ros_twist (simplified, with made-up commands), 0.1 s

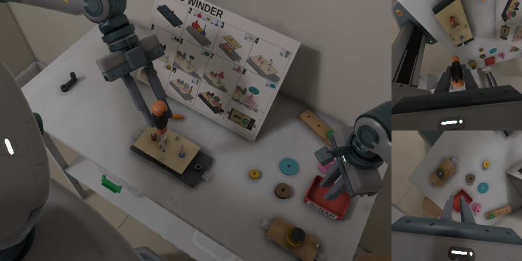R 505 -304 129, 0 0 -100, 78 62 0, 20. L 406 88 215, -22 -62 -75, 94 -35 1, 33. Base. Camera 79 -203 850, 46 27 -85, 55 -84 3

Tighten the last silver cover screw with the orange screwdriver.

right_twist: {linear: {x: 0.000, y: 0.000, z: 0.000}, angular: {x: 0.00, y: 0.00, z: 0.00}}
right_gripper: {position: 0.020}
left_twist: {linear: {x: 0.001, y: 0.003, z: -0.008}, angular: {x: 0.02, y: 0.03, z: 0.02}}
left_gripper: {position: 0.023}
cmd_vel: {linear: {x: 0.000, y: 0.000}, angular: {z: 0.00}}
